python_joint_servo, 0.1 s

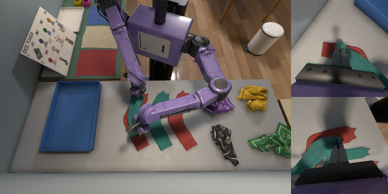R joints 152 -10 40 108 -1 -53 -19, 394 17 906, 0 0 -100, -99 12 0, 5. L joints 100 37 78 91 71 71 -3, 611 93 912, 34 -26 -90, -62 -78 0, 5. Torso joints 676. Base. Camera 746 230 1757, -38 -18 -91, -40 91 -1
right.servo_j([2.651, -0.178, 0.696, 1.877, -0.018, -0.925, -0.325])
right.gripper.move(0.005)
left.servo_j([1.751, 0.637, 1.363, 1.583, 1.247, 1.231, -0.049])
left.gripper.move(0.005)
torso.move(0.676)
base.move(0.000, 0.000, 0.000)

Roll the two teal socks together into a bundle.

right.servo_j([2.611, -0.224, 0.808, 1.818, -0.069, -0.958, -0.168])
right.gripper.move(0.003)
left.servo_j([1.770, 0.799, 1.346, 1.717, 1.245, 1.233, -0.085])
left.gripper.move(0.003)
